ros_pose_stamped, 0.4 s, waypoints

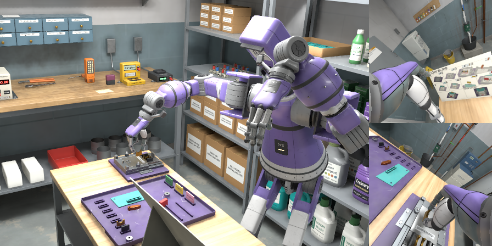R 257 -551 104, -10 5 -99, 91 -41 -11, 12, tips 16 27 124, 17 64 125, 6 45 63, -10 43 56. L 568 123 455, 0 -1 -100, -100 0 0, 96, tips 15 12 123, 21 -106 124, 4 -106 125, -13 -107 122. Base. Camera 1483 503 834, -78 -52 -35, -57 82 4
right_pose: {position: {x: 0.2567, y: -0.5506, z: 0.1036}, orientation: {x: -0.838, y: -0.543, z: 0.026, w: 0.048}}
right_gripper: {position: 0.0124}
right_thumb: {thumb_x: 0.0156, thumb_y: 0.0269, thumb_z: 0.1241}
right_index: {index_x: 0.0173, index_y: 0.0639, index_z: 0.1255}
right_middle: {middle_x: 0.0065, middle_y: 0.0447, middle_z: 0.0631}
right_ring: {ring_x: -0.0099, ring_y: 0.0425, ring_z: 0.0558}
left_pose: {position: {x: 0.5683, y: 0.1233, z: 0.4550}, orientation: {x: 0.706, y: -0.708, z: 0.002, w: 0.002}}
left_gripper: {position: 0.0960}
left_thumb: {thumb_x: 0.0151, thumb_y: 0.0120, thumb_z: 0.1231}
left_index: {index_x: 0.0211, index_y: -0.1057, index_z: 0.1242}
left_middle: {middle_x: 0.0040, middle_y: -0.1062, middle_z: 0.1253}
left_ring: {ring_x: -0.0125, ring_y: -0.1069, ring_z: 0.1215}
base: {forward: 0.0000, left: 0.0000, turn_left: 0.000}

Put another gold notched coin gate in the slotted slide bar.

right_pose: {position: {x: 0.1819, y: -0.5874, z: 0.0892}, orientation: {x: -0.841, y: -0.537, z: 0.035, w: 0.059}}
right_gripper: {position: 0.0000}
right_thumb: {thumb_x: 0.0196, thumb_y: 0.0490, thumb_z: 0.1171}
right_index: {index_x: 0.0191, index_y: 0.0438, index_z: 0.1182}
right_ring: {ring_x: -0.0099, ring_y: 0.0435, ring_z: 0.0558}
left_pose: {position: {x: 0.5688, y: 0.1230, z: 0.4545}, orientation: {x: 0.707, y: -0.708, z: 0.001, w: 0.002}}
base: {forward: -0.0001, left: -0.0001, turn_left: 0.000}
